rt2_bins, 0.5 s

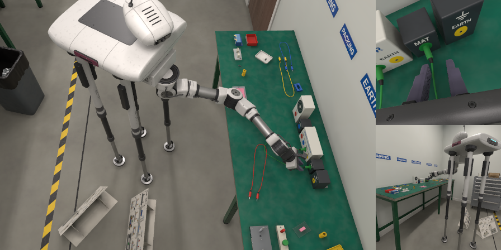R 1024 73 869, 65 25 -72, 36 -93 0, 26. Base. Camera 799 -817 2375, -23 46 -86, 86 51 3

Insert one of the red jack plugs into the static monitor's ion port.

0 100 95 139 128 130 57 194 128 128 128
